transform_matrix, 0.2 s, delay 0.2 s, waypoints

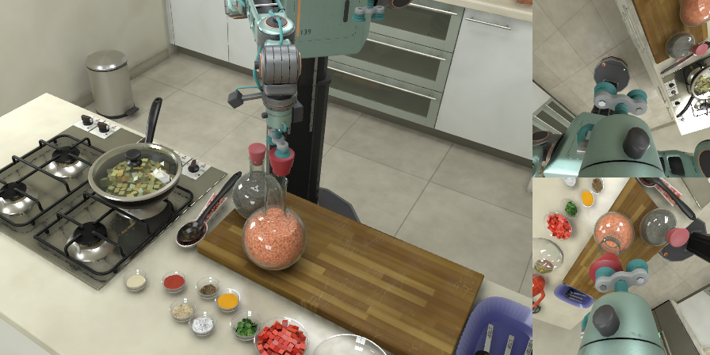R 735 -292 338, 0 1 -100, -99 -17 0, 0. L 488 -20 493, 0 0 -100, 0 -100 0, 40. Camera 1607 -517 999, -75 17 -64, 21 98 1
right matrix: 0.172 -0.985 0.000 0.735 -0.985 -0.172 0.007 -0.292 -0.007 -0.001 -1.000 0.338; gripper: 0.000
left matrix: 1.000 0.000 0.001 0.488 0.000 -1.000 0.000 -0.020 0.001 0.000 -1.000 0.493; gripper: 0.040

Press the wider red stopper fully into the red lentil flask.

right matrix: 0.173 -0.985 -0.024 0.736 -0.985 -0.173 0.000 -0.305 -0.004 0.024 -1.000 0.332
left matrix: 1.000 0.000 0.000 0.489 0.000 -1.000 0.000 -0.020 0.000 0.000 -1.000 0.493
